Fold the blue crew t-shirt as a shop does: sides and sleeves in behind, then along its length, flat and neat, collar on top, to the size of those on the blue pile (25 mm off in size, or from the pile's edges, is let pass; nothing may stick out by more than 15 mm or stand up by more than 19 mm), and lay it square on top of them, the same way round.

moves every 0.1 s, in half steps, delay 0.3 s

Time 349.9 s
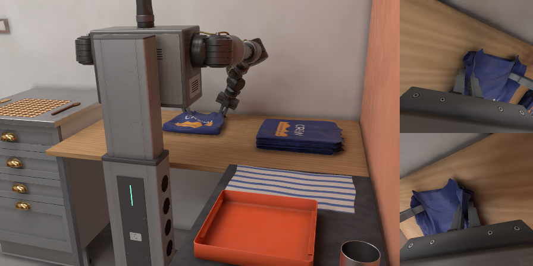C520 R521660752462591520586542472010e557567683 L481660766542590494586458472009e409569732

hold
hold
hold
hold
hold
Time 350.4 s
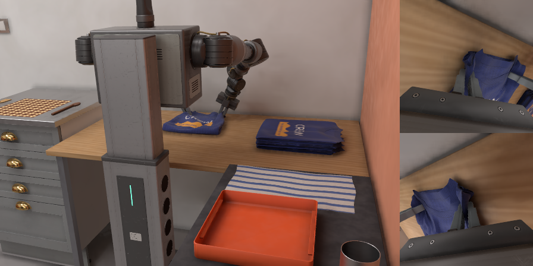C520 R521660752462591520586542472009e557567683 L481660766542590494586458472009e409569732

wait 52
R501498502 L500500500
R500494500502502499500 L500494500502498499500
R500488500504502498500 L500488500504498500500
R498480501505502498500 L500482500506498499500
R497474499505502498500 L499476498506498499500
R499474498505504498500 L499472498506496499500
R501472497505504498500 L499472498506496499500
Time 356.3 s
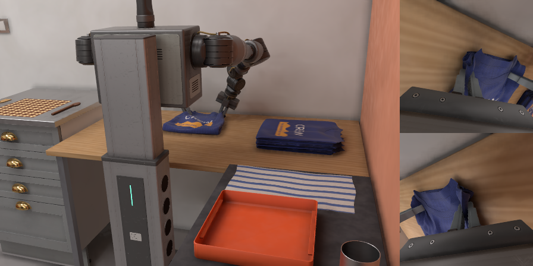C520 R521659752463591521586542472009e559566682 L481660766542590495586458472009e407568732

R499472498508502499500 L499472498507496497500
R498470496508502499500 L498472496507498497500
R498472495507504497500 L498470495508498499500
R498470495507504497500 L498470495508496499500
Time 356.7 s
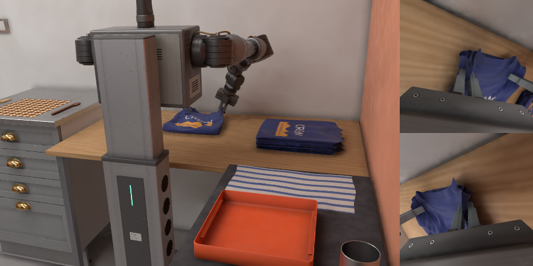C520 R521653752466590526587541472009e564561680 L480654765543590501587459473008e402563734

R499472492505504498500 L498472495506496499500
R499472492505502498500 L497472493506496499500
R498472495505502496500 L499472492506498499500
R498474495505502496500 L498474495506498499500
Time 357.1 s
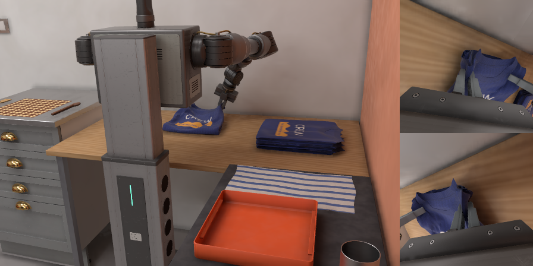C520 R521647751468589532587541472009e568557678 L480647764544589508587459472008e397559735

R498476495505504498500 L498478495506498499500
R498482496504502498500 L498484495504498500500
R501488497 L500488496
R499496498502500499500
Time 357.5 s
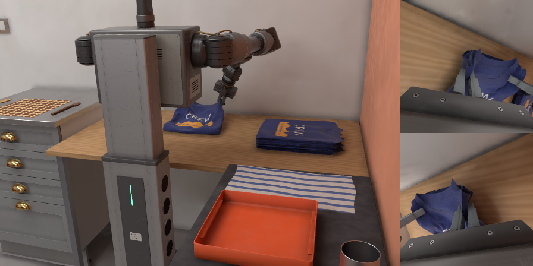C520 R520642750471589535588539472009e570554677 L480642763544589512587460472008e395557735

L500498500
hold
L500500500502500499500
hold
